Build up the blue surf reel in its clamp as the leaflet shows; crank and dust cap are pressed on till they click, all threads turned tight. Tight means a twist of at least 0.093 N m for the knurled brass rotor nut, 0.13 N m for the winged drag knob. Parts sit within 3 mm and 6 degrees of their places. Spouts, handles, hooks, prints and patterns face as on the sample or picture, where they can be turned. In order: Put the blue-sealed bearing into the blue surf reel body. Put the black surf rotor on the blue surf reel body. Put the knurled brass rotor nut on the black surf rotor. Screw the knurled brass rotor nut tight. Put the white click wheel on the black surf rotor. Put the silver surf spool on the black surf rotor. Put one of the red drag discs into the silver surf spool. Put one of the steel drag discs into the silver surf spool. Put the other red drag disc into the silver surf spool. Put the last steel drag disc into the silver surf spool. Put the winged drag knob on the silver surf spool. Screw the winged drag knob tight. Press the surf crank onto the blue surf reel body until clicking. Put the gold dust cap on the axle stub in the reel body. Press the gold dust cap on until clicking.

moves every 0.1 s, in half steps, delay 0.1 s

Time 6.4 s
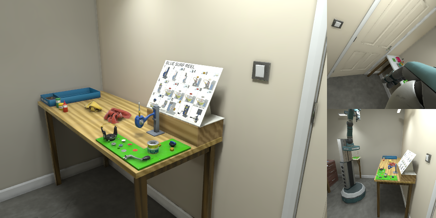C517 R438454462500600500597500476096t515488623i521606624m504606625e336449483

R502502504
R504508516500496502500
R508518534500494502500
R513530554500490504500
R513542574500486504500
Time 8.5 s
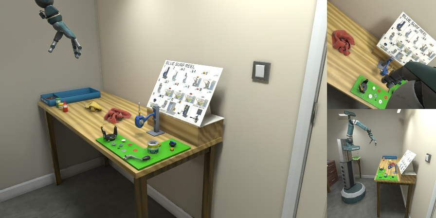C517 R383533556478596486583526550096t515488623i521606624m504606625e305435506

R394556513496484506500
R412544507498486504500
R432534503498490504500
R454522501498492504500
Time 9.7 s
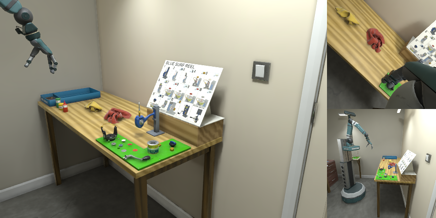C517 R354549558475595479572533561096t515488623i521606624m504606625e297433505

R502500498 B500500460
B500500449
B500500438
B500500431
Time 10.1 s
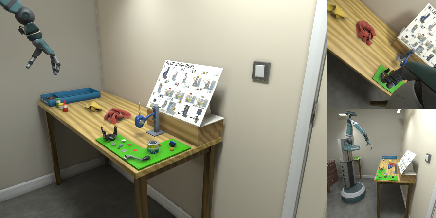C517 R362549547473595482579533552096t515488623i521606624m504606625e299433502

R502500498 B500500426
R502500498 B500500424
B500500426
B500500431
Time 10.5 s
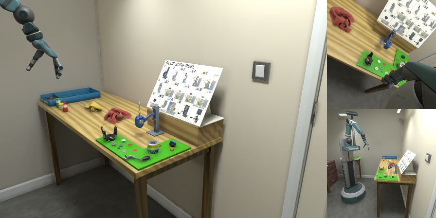C517 R373549526469595488588533533096t515488623i521606624m504606625e301433496

B500500438
B500500448
B500500460
R498500501 B500500474
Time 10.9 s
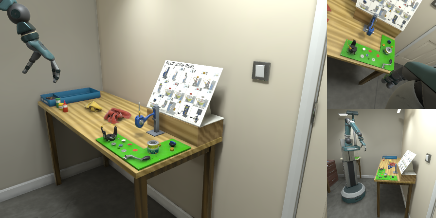C517 R377549508468595494593533517096t515488623i521606624m504606625e302433490

B500500489
R499498503 B505500498
B514500501
B526500501
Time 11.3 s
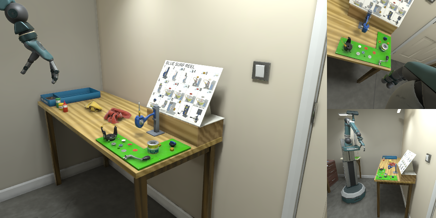C517 R378548505468595495594532514096t515488623i521606624m504606625e302433489

B537500501
B546500500
B554500500
B560500500
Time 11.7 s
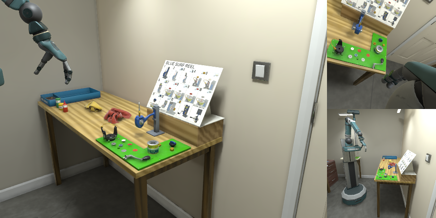C517 R395549501468595495593533514096t515488623i521606624m504606625e316433486

B566500500
B568500500
B569500499
B566500499
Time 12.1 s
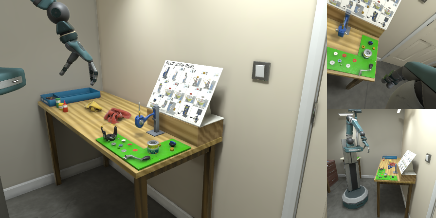C517 R423549496468595495593533515096t515488623i521606624m504606625e343433481

B563500500
B558500500
B551500500
B543500500
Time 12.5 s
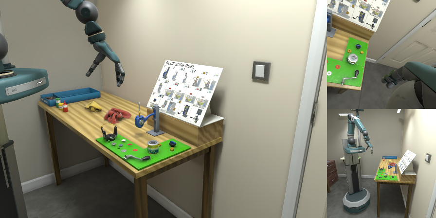C517 R449549491468594495593533514096t515488623i521606624m504606625e369433475

B533500500
B522500500
R497500499 B511500500
B503500506
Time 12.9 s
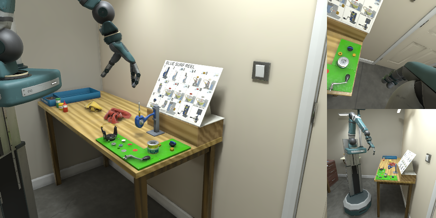C517 R461549488467594495593533514096t515488623i521606624m504606625e384433473

B499500519
B499500536
R499500503 B500500552
B500500563
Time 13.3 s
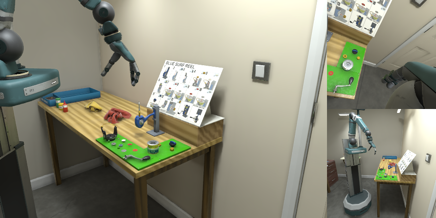C517 R460549496468595493592533521096t515488623i521606624m504606625e385433474

B500500569
B500500569
B500500565
B500500556
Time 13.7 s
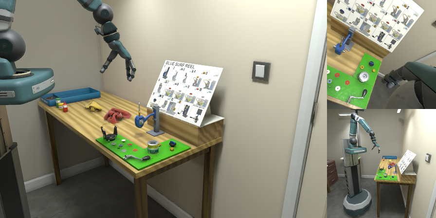C517 R453549516470595487586533539096t515488623i521606624m504606625e384433480

B500500544
B500500528
hold
R502500498
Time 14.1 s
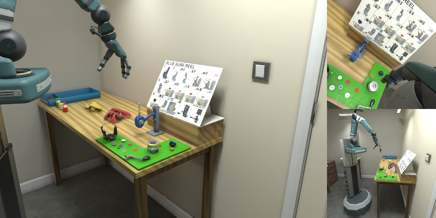C517 R447549527472595483581533549096t515488623i521606624m504606625e383433484

hold
hold
hold
hold
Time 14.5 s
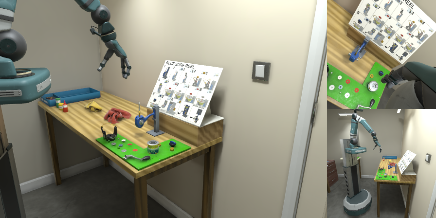C517 R448549527472595483581533548096t515488623i521606624m504606625e383433484

E510506
E535520
E568540
E598558
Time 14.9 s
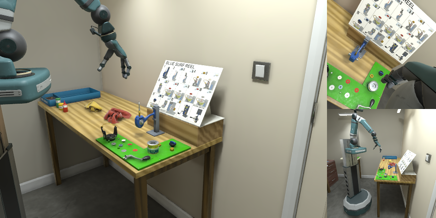C517 R448549527472595483581533548096t515488623i521606624m504606625e383433484

E613567
E610564
E587551
hold
